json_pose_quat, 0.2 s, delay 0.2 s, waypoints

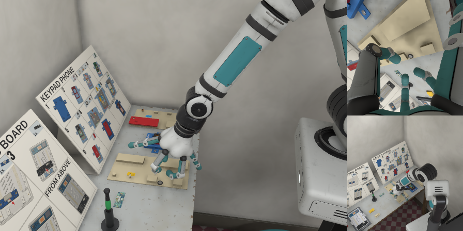R 530 108 817, 33 8 -94, -26 96 -1, 39, tips 0 -28 133, 113 -37 129, 16 22 133, -16 22 133, -111 -36 131. Camera 332 740 1439, 22 -81 -55, -95 -30 5
{"arm": {"position": [0.530, 0.108, 0.817], "rotation": [0.173, -0.132, 0.976, 0.016], "gripper": 0.039, "thumb": [0.000, -0.028, 0.133], "index": [0.113, -0.037, 0.129], "middle": [0.016, 0.022, 0.133], "ring": [-0.016, 0.022, 0.133], "little": [-0.111, -0.036, 0.131]}}

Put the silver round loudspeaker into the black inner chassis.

{"arm": {"position": [0.526, 0.127, 0.818], "rotation": [0.173, -0.130, 0.976, 0.019], "thumb": [0.000, -0.027, 0.133], "middle": [0.017, 0.023, 0.133], "little": [-0.113, -0.037, 0.129]}}
